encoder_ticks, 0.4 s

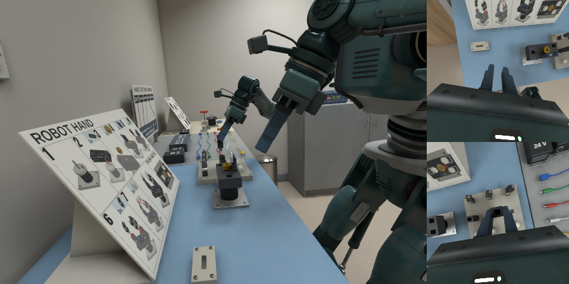R joints 33 39 -34 125 -147 99 47, 473 -206 127, 53 0 -85, 0 -100 0, 23. L joints 78 75 -72 132 -106 73 39, 425 247 205, 47 -17 -86, -34 -94 0, 18. Torso joints 387. Base. Camera 520 631 301, -2 -97 -22, -100 4 -8
2425,2495,1657,3467,373,3175,2579,23,2934,2898,1234,3555,838,2880,2495,18,387,0,0,2048

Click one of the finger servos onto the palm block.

2685,2412,1449,3441,461,3266,2767,0,2936,2899,1235,3555,841,2881,2494,18,386,0,0,2048
